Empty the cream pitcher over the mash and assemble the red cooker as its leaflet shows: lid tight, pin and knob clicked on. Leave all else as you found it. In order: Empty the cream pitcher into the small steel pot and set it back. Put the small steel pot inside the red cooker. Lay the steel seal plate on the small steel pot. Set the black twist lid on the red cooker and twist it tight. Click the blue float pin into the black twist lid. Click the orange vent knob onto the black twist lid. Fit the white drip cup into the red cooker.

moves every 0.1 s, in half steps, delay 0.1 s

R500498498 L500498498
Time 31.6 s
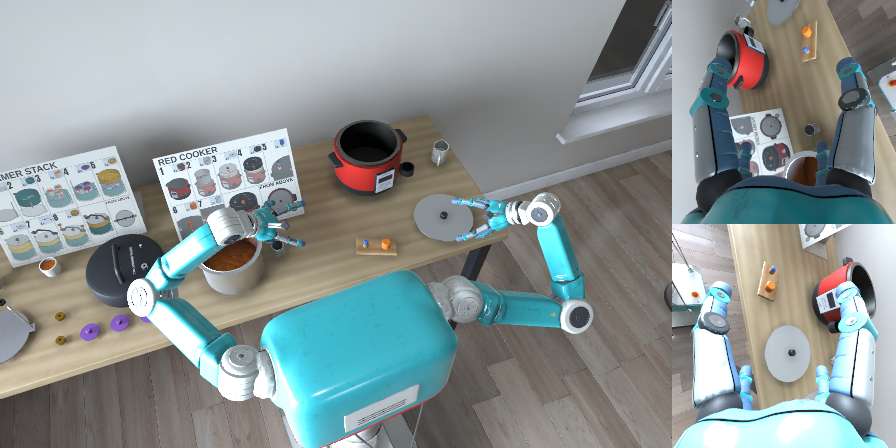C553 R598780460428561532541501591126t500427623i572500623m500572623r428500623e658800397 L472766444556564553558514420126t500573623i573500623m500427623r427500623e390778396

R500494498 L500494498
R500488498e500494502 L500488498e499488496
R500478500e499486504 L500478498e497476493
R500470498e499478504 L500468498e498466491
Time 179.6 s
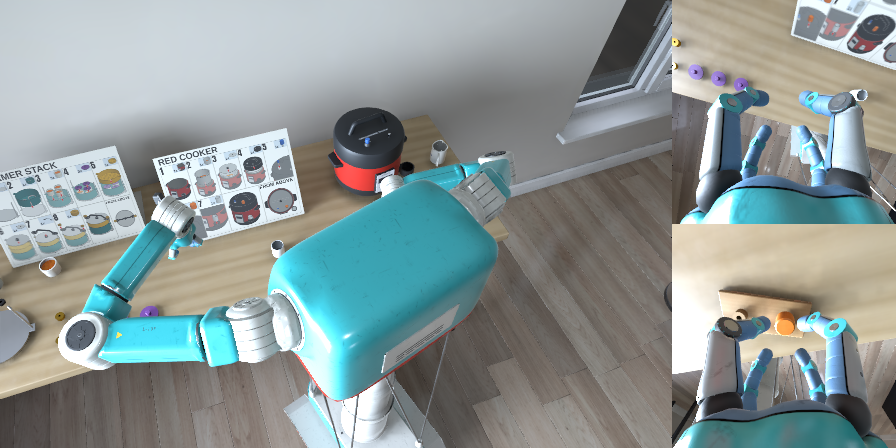C553 R547826475501600500577500436043t500472623i528500623m500528623r471500623e616757482 L406759426475591534519470593048t500531623i530500623m500469623r469500623e390725342

R500538498
R500534498
R500526500
R500512500
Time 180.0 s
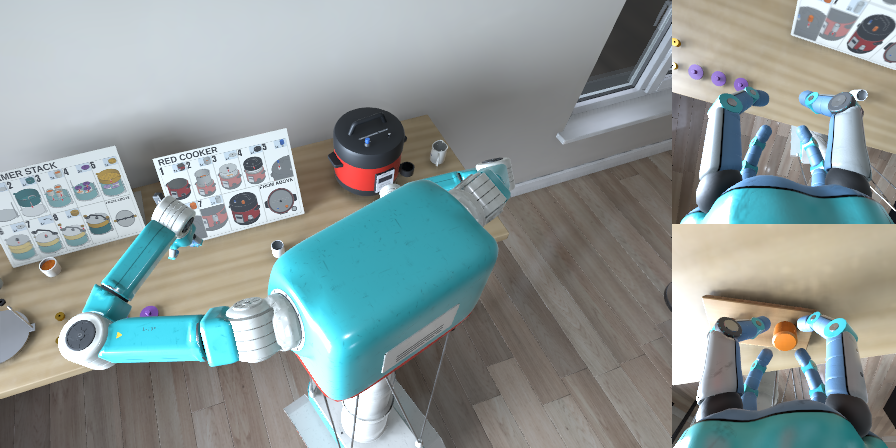C553 R547833475501600500577500436043t500472623i528500623m500528623r471500623e615760480 L406759426475591534519470593048t500531623i530500623m500469623r469500623e390725342

R500502498
hold
hold
hold
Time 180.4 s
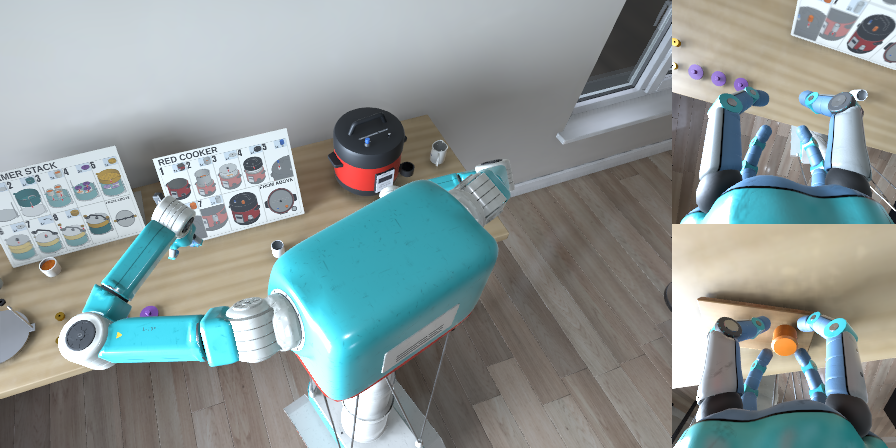C553 R547834475501600500577500436043t500472623i528500623m500528623r471500623e615761480 L406759426475591534519470593048t500531623i530500623m500469623r469500623e390725342

hold
hold
R500496502
hold
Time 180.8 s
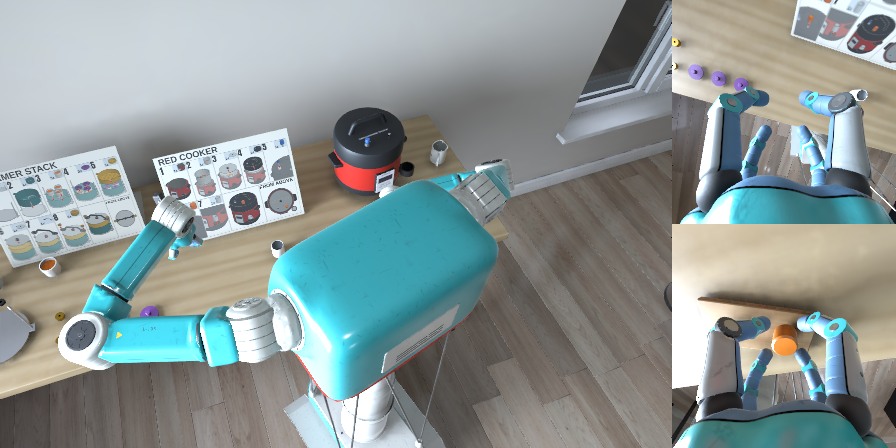C553 R547834475501600500577500436043t500472623i528500623m500528623r471500623e615761480 L406759426475591534519470593048t500531623i530500623m500469623r469500623e390725342

R500498500
hold
hold
Rt500505500i495500500m500495500r504500500
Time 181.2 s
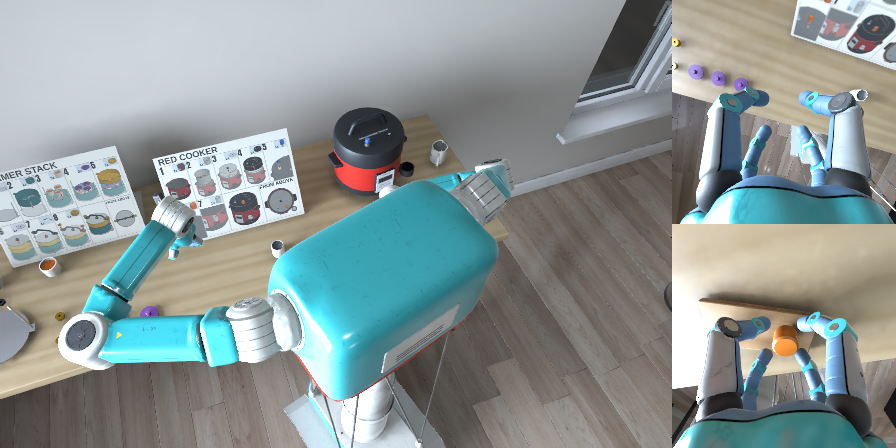C553 R547834475501600500577500436043t500472623i528500623m500528623r471500623e615761480 L406759426475591534519470593048t500531623i530500623m500469623r469500623e390725342

hold
Rt500505500i495500500r504500500
Rt500505500i495500500m500495500r504500500
Rt500505500i495500500m500495500r504500500
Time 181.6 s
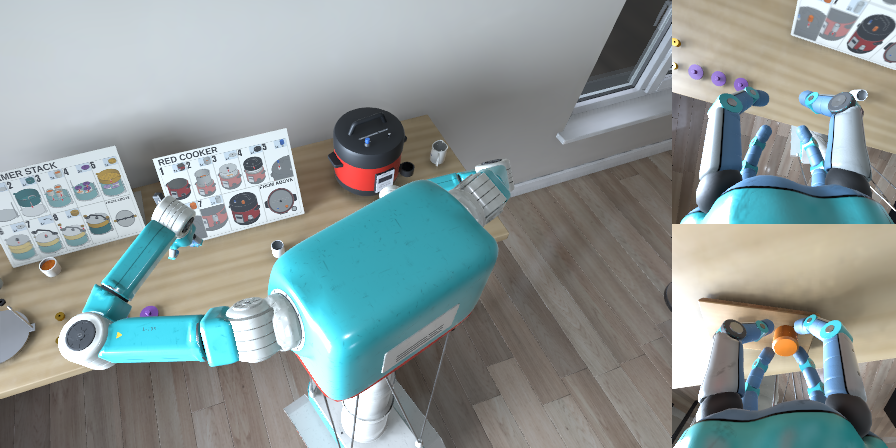C553 R547834475501600500577500436032t500478623i523500623m500523623r476500623e615761480 L406759426475591534519470593048t500531623i530500623m500469623r469500623e390725342

Rt500505500i495500500m500495500r504500500
Rt500505500i495500500m500495500r504500500
Rt500505500i495500500m500500499r504500500
Rt500499500i500500499r505500500
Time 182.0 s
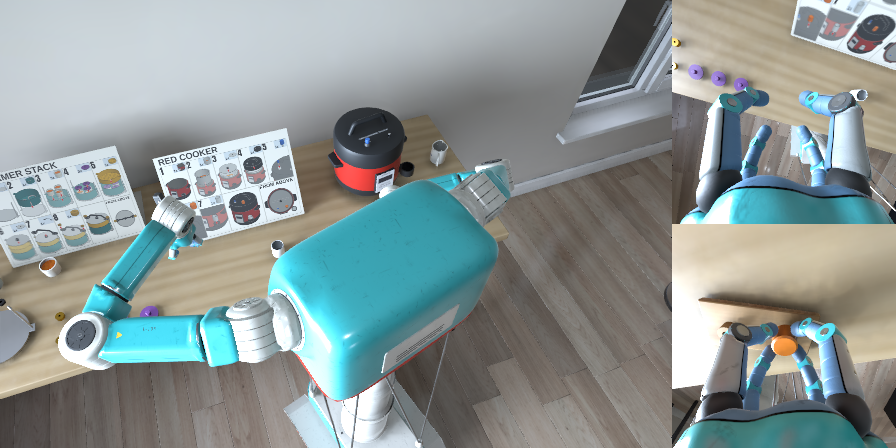C553 R547834475501600500577500436024t500483624i519500624m500520624r480500623e615761480 L406759426475591534519470593048t500531623i530500623m500469623r469500623e390725342

Ri500500499m500500499r502500500
Rt500511495i485500493m500484494r513500494
Rt500520490i472500485m500473486r524500485
Rt500519489i473500484m500474485r525500484
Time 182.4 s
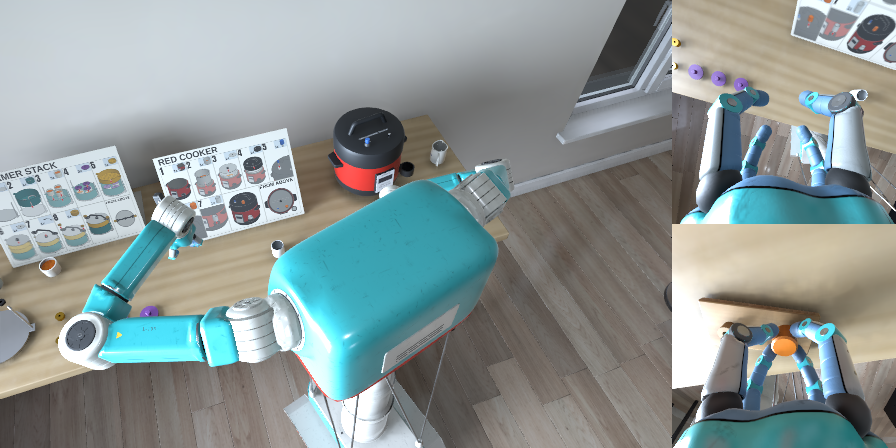C553 R547834475501600500577500436021t500484623i517500623m500519622r482500622e615761480 L406759426475591534519470593048t500531623i530500623m500469623r469500623e390725342

Rt500518490r524500486
R500494498
R500488498
R500478500
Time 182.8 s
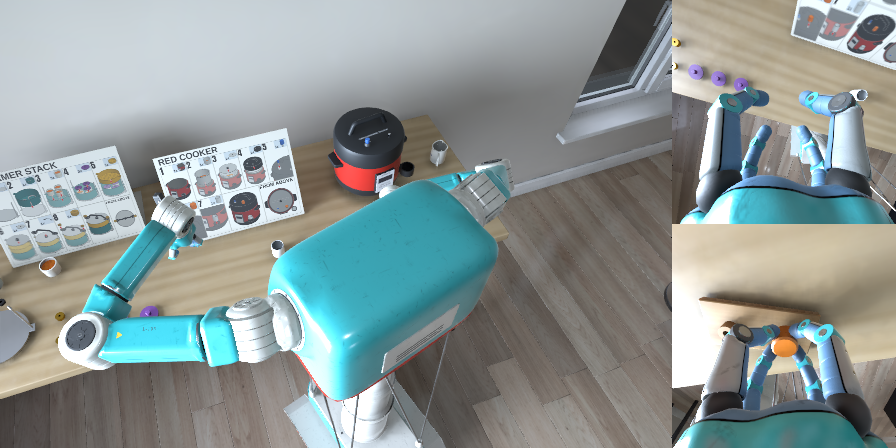C553 R547833475501600500577500436020t500485623i517500623m500518622r483500622e615760480 L406759426475591534519470593048t500531623i530500623m500469623r469500623e390725342

R502466500
R503448505
R503430515500502500500
R503416533498506500500
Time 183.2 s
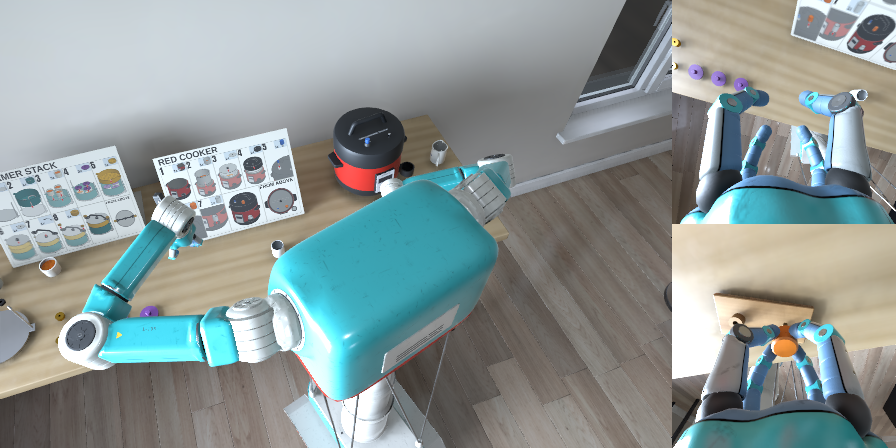C553 R547823477500600500577500436020t500485623i517500623m500518622r483500622e617755483 L406759426475591534519470593048t500531623i530500623m500469623r469500623e390725342

R504410556498508500500
R504408573500508498500
R503406577500510498500
R503406577500510500500
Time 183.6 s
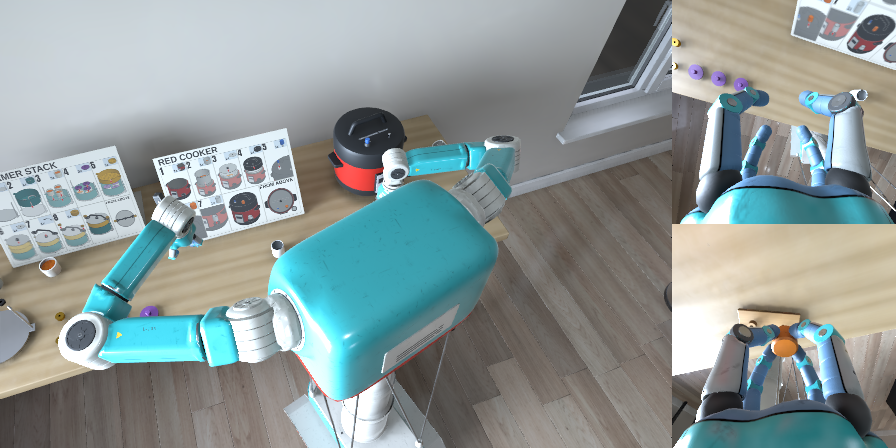C553 R547803491501600500572499431020t500485623i517500623m500518622r483500622e618743489 L406759426475591534519470593048t500531623i530500623m500469623r469500623e390725342

R503408577500510500500
R503408579500512498500
R502410582500512498500
R503414587500512500500
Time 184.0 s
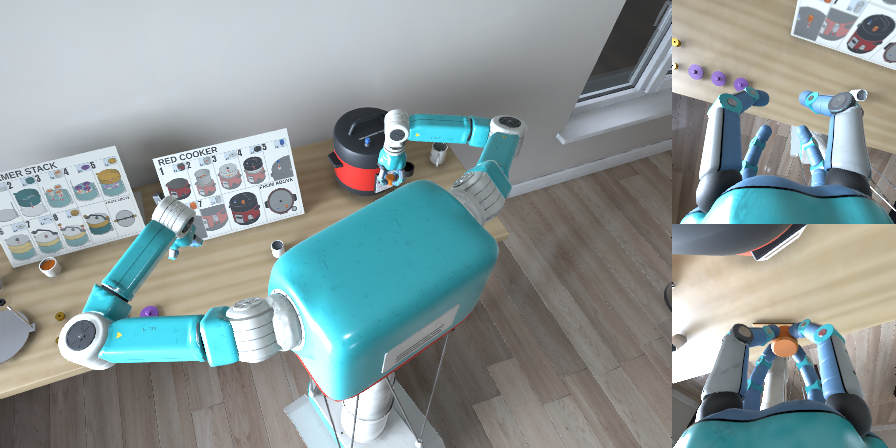C553 R548783508501600500566499425020t500485623i517500623m500518622r483500622e617731493 L406759426475591534519470593048t500531623i530500623m500469623r469500623e390725342

R504422593500512500500r523500487
R502432599502514500500
R502442601502514500500
R502452593500512498500
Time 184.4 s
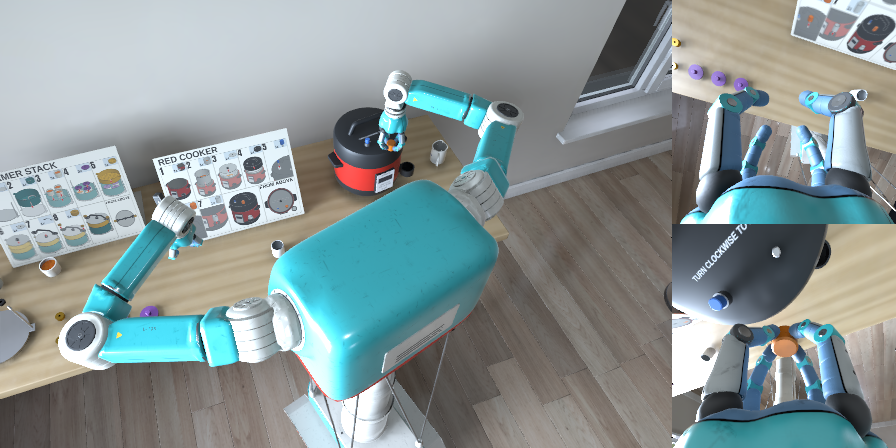C553 R548768529500600499558500419020t500485623i517500623m500518622r483500622e611725497 L406759426475591534519470593048t500531623i530500623m500469623r469500623e390725342

R502462580500510498500t500518490i473500483m499473484r524501486
R501472560502508500500t500517490i474501484m499474485r522501487
R502480537502506500500m499474485
R502488519m499475485
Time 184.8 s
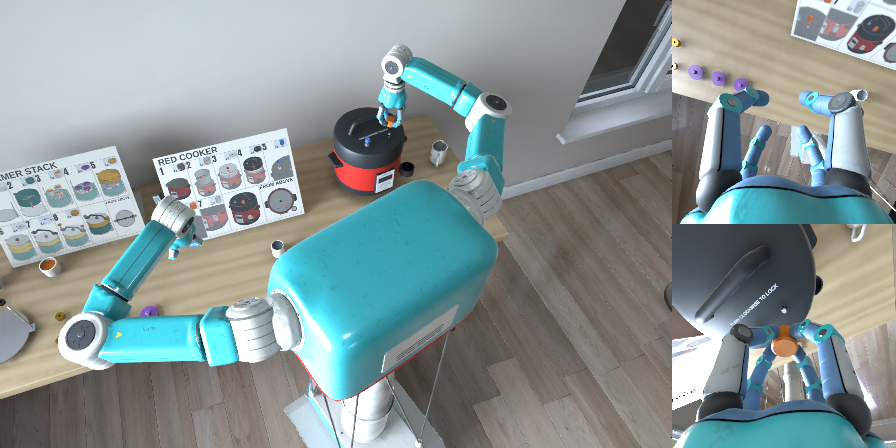C553 R549762543500600499553499415020t500484623i517500623m500518622r483500622e604722500 L406759426475591534519470593048t500531623i530500623m500469623r469500623e390725342

hold
hold
hold
hold
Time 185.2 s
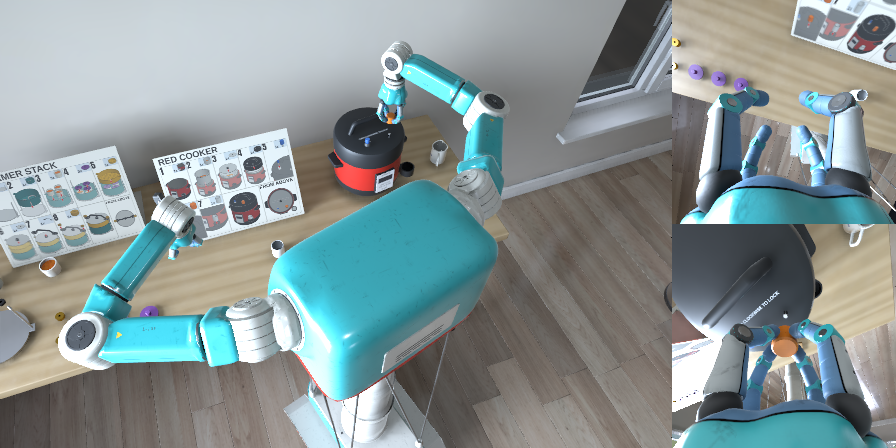C553 R549762544500600499553499415020t500484623i517500623m500518622r483500622e603722500 L406759426475591534519470593048t500531623i530500623m500469623r469500623e390725342

R503508497i474501484m499474485r522501488
R503518497
R503522497i474501484m499474485r522501488
R502520498i474501484m499474485r522501488
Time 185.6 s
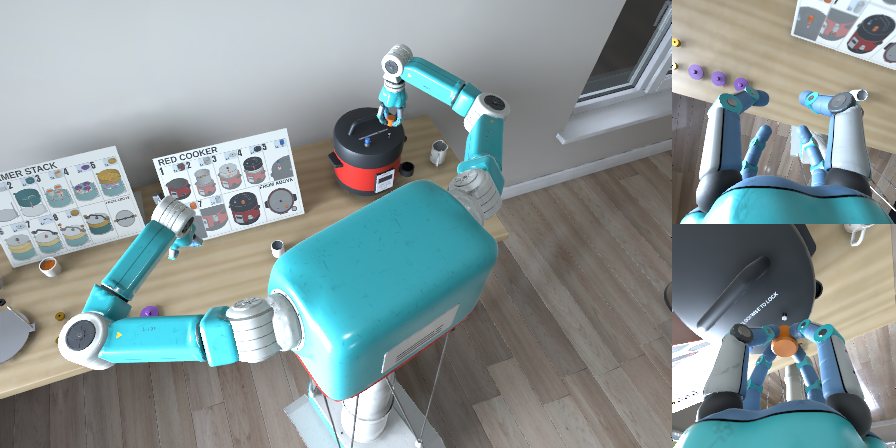C553 R549766544500600500553500415020t500484623i517500623m500518622r483500622e604723500 L406759426475591534519470593048t500531623i530500623m500469623r469500623e390725342

R502512498i474501484m499474485r522501488
Ri474501484m499474485r522501488
Ri474501484m499474485r522501488
R500496498i474501484m498474485r522501488
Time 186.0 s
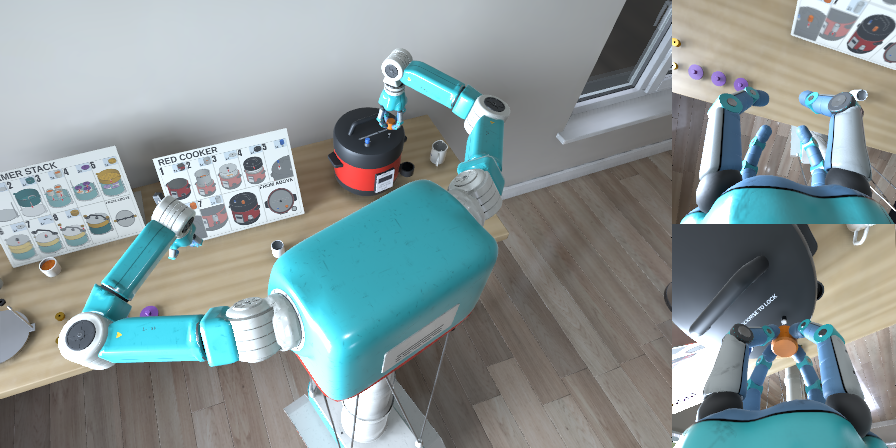C553 R549767544500600500553500415020t500484623i517500623m500518622r483500622e604724499 L406759426476591534519470593048t500531623i530500623m500469623r469500623e390725342

R500498498i474501484m498474485r522501488
R500506498i474501484m498474485r522501488
R500514500i474501484m498474485r522501488
R500520500i474501484m498474485r522501488
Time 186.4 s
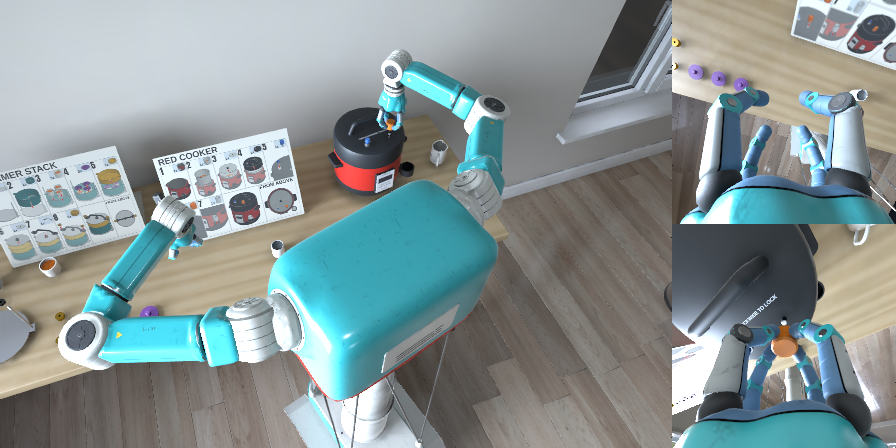C553 R549769544500600500553500415020t500484623i517500623m500518622r483500622e604725499 L406759426476591534519470593048t500531623i530500623m500469623r469500623e390725342

R500524500i474501484m498474485r522501488
R500522498i474501484m498474485r522501488
R500516498i474501484m498474485r522501488
R500514498i474501484m498474485r522501488
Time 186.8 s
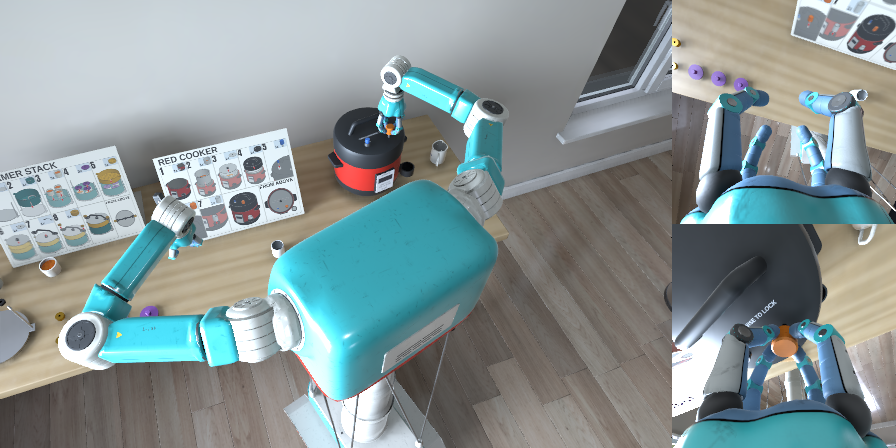C553 R549774544500600499553499415020t500484623i517500623m500518622r483500622e604727499 L406759426476591534519470593048t500531623i530500623m500469623r469500623e390725342

R500512498i474501484m498474485r522501488
R500508498i474501484m498474484r522501488
R500506498i474501484m498474484r522501488
R500502498i474501484m498474485r522501488
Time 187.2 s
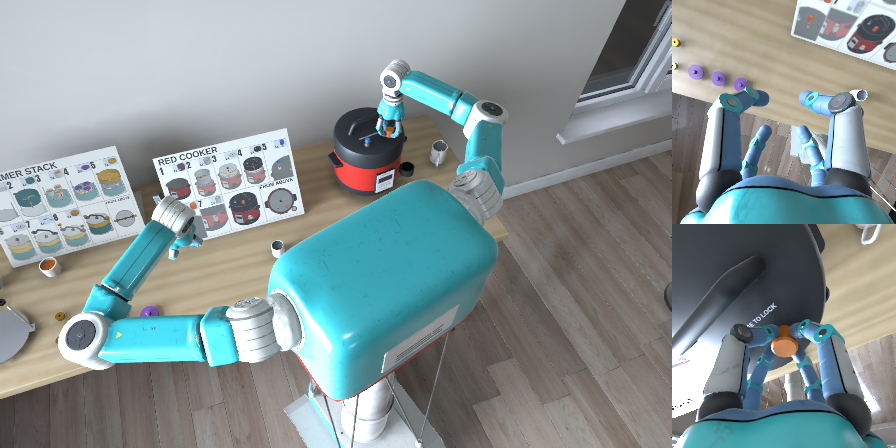C553 R549777544500600500553500415020t500484623i517500623m500518622r483500622e604728499 L406759426476591534519470593048t500531623i530500623m500469623r469500623e390725342

R500500498i474501483m498474484r522501488
Ri474501483m498474484r522501488
Ri474501484m498474484r522501488
Ri474501484m498474484r522501488
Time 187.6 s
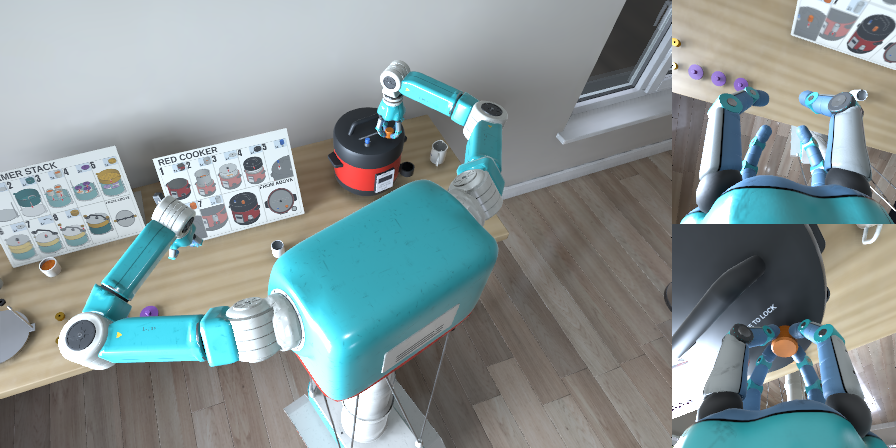C553 R549777544500600500553500415020t500484623i517500622m500518622r483500622e604728499 L406759426475591534519470593048t500531623i530500623m500469623r469500623e390725342

Ri474501484m498474484r522501488
Ri474501484m498474484r522501488
R501496496i474501484m497474484r521501488
Ri474501484m497474484r521501488
